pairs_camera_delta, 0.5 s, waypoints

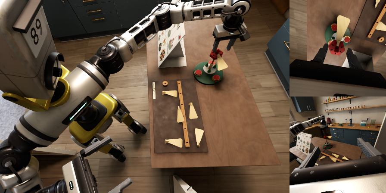R -74 162 360, 84 -51 20, 52 64 -56, 110. L 373 -233 681, 16 45 88, -99 12 12, 55. Base. Camera 793, -14 -44 -89

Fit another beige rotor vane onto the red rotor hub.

R: position x=+0 y=+0 z=+0 | L: position x=-10 y=+19 z=-6 rotation rx=+0.2 ry=+2.4 rz=-2.4 | base forward=+0 left=+0 turn_left=+0.0
